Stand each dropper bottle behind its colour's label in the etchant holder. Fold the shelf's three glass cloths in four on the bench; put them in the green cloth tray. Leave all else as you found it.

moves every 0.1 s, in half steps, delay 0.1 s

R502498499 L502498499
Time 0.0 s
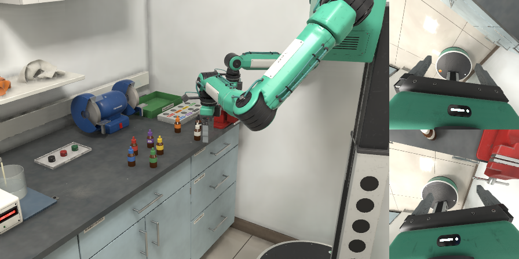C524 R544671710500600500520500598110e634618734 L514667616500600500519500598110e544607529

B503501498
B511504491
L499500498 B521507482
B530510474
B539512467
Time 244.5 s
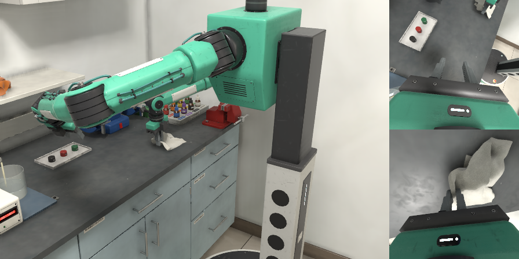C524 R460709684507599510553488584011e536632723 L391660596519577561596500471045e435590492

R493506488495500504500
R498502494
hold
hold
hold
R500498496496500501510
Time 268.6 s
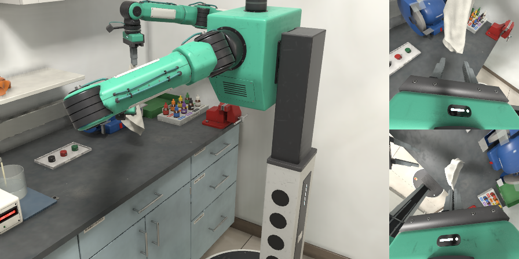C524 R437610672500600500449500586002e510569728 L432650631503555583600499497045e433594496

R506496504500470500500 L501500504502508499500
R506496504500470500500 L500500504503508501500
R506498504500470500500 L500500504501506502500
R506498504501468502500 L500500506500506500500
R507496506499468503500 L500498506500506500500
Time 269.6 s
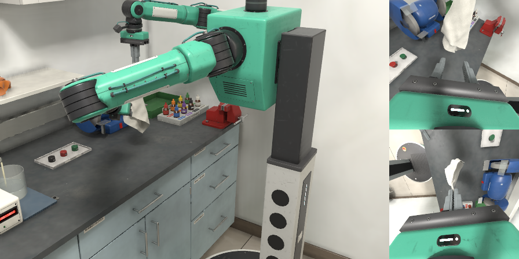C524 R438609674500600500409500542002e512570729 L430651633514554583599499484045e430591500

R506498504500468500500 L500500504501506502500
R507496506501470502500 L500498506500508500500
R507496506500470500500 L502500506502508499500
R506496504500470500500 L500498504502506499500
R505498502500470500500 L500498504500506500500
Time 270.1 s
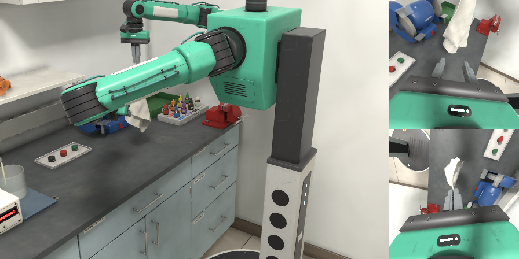C524 R439609675500600500401500514002e513569730 L429652634520552583597499477045e430593502

R506498504500468500500 L500498504500506500500
R506496504500468500500 L500500504502506499500
R506496504501470502500 L500500506503508501500
R506496504501470502500 L500500504501508502500
R507496506500470500500 L500500504500506500500
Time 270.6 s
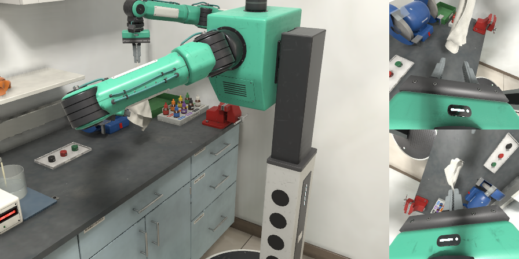C524 R440609676500600500401500484002e513569731 L428652636525552582596500471045e430596503

R507498506500470500500 L501500504500506500500
R506498504500470500500 L500500504500506500500
R506496504500468500500e500496500 L498498505502506499500
R506496504500468500500 L500500504502508499500
R506496504498470501500 L500500504500508500500
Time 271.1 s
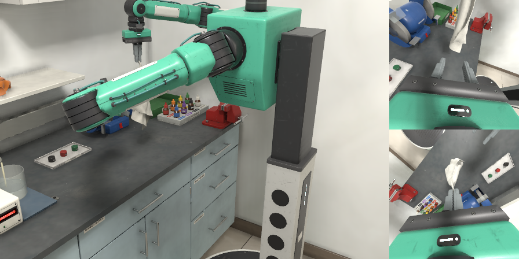C524 R440608677500600500411500455002e514569732 L427653637531551581594499465045e429599505

R506498504498470501500 L500498504501506502500
R507498506500470500500 L500498504501506502500
R506496504501476502500 L501500504500506500500
R505496502501484502500 L501500504
R504498500500492500500
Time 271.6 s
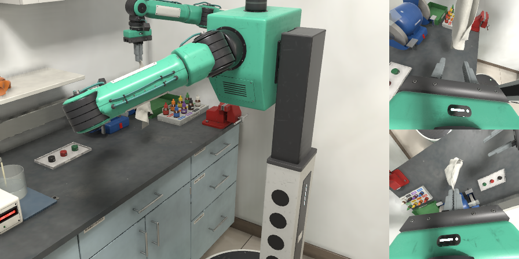C524 R441608678499600500425499434002e515569733 L427653638535551579591500459045e429601507

hold
hold
hold
hold
hold
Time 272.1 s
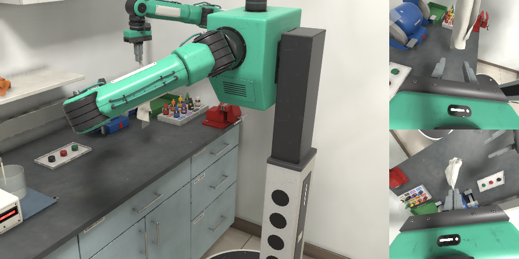C524 R441608678500600500427500432002e515569733 L426653638535551579591500459045e429601508

hold
hold
hold
hold
hold
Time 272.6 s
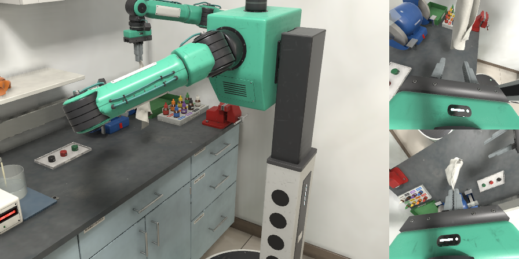C524 R441608678500600500427500432002e515569733 L426653638535551579591500459045e429601508

hold
hold
hold
hold
hold
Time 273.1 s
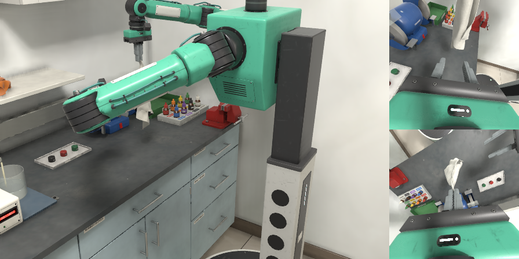C524 R441608678500600500427500432002e515569733 L426653638535551579591500459045e429601508

hold
hold
hold
hold
hold
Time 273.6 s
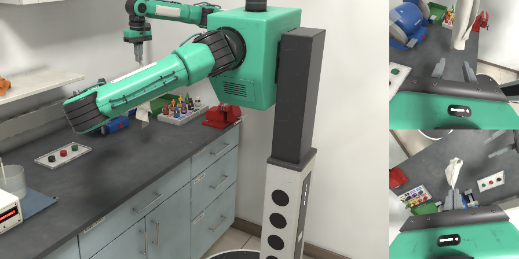C524 R441608678500600500427500432002e515569733 L426653638535551579591500459045e429601508

hold
hold
hold
hold
hold
